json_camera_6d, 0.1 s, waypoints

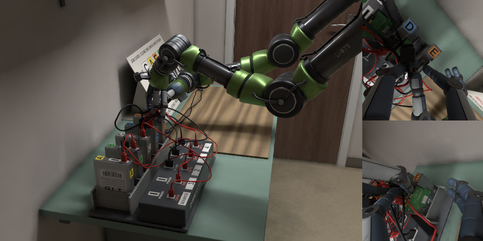R -101 -36 1319, -71 61 -35, -31 18 93, 100, tips 0 -59 146, 12 58 147, -12 58 147. L -97 -30 1276, -23 90 36, -42 -42 80, 26, tips 0 9 146, 12 -17 147, -12 -51 147. Base. Camera 690, -2 -90 -43
{"right": {"position": [-0.101, -0.036, 1.319], "rotation": [-0.633, -0.771, -0.063, -0.308, 0.177, 0.935], "gripper": 0.100, "thumb": [0.000, -0.059, 0.146], "index": [0.012, 0.058, 0.147], "middle": [-0.012, 0.058, 0.147]}, "left": {"position": [-0.097, -0.030, 1.276], "rotation": [-0.880, -0.035, -0.474, -0.417, -0.425, 0.804], "gripper": 0.026, "thumb": [0.000, 0.009, 0.146], "index": [0.012, -0.017, 0.147], "middle": [-0.012, -0.051, 0.147]}, "base": [0.000, 0.000, 0.000]}

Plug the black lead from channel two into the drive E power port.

{"right": {"position": [-0.101, -0.036, 1.319], "rotation": [-0.634, -0.771, -0.063, -0.308, 0.177, 0.935], "gripper": 0.099, "thumb": [0.000, -0.059, 0.145], "index": [0.012, 0.058, 0.147], "middle": [-0.012, 0.058, 0.147]}, "left": {"position": [-0.097, -0.028, 1.277], "rotation": [-0.882, -0.031, -0.470, -0.414, -0.425, 0.805], "gripper": 0.018, "thumb": [0.000, 0.006, 0.145], "index": [0.012, -0.008, 0.145], "middle": [-0.012, -0.051, 0.147]}, "base": [0.000, 0.001, 0.000]}
